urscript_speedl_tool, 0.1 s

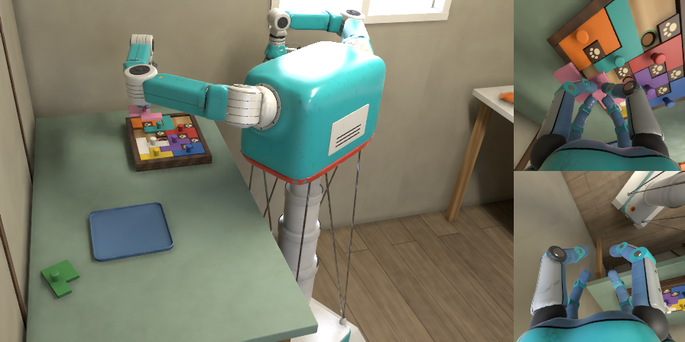R 113 820 1903, 0 100 -1, -75 -1 -66, 44, tips 0 -29 123, 28 0 123, 0 29 123, -29 0 123. L -337 858 1680, -1 100 -1, 85 1 52, 14, tips 0 13 121, 13 0 121, 0 -15 121, -14 0 121. Base. Camera 993, 3 55 83, 100 -6 0

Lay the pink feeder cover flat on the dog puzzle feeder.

speedl(in_tool([-0.004, 0.004, 0.003, 0.00, 0.00, 0.00]), a=5) # right
rq_move(166) # right
set_thumb([0.000, 0.000, 0.000]) # right
set_index([0.000, 0.000, 0.000]) # right
set_middle([0.000, 0.000, 0.000]) # right
set_ring([0.000, 0.000, 0.000]) # right
speedl(in_tool([0.003, -0.004, 0.005, -0.02, 0.04, 0.00]), a=5) # left
rq_move(255) # left
set_thumb([0.000, 0.000, 0.000]) # left
set_index([0.000, 0.000, 0.000]) # left
set_middle([0.000, 0.000, 0.000]) # left
set_ring([0.000, 0.000, 0.000]) # left
set_base([-0.007, -0.010, 0.16])
